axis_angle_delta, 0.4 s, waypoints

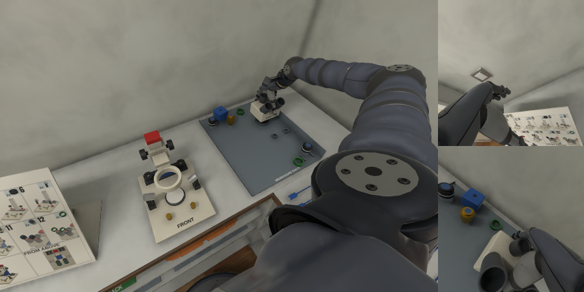R 497 -644 93, -14 3 -99, 97 -20 -14, 96, tips 15 -10 124, 24 104 125, 6 104 125, -10 40 66, -21 39 60. L 550 200 443, 0 0 -100, -100 0 0, 96, tips 15 12 123, 21 -106 124, 4 -106 125, -13 -107 122, -28 -104 102. Base. Head -40 50. Camera 109 -49 645, 49 -41 -77, -64 -76 0

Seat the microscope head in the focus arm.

right position: -0.1 0.0 0.0; gripper: 7.8; thumb: 0.0 1.4 0.1; index: 0.0 -0.1 0.1; middle: 0.0 -1.2 0.0; ring: 0.0 0.1 -0.1; little: -0.1 0.0 -0.1
left position: 0.0 0.1 0.0
base: 0.0 0.0 -0.1
head: 0.1 -0.2
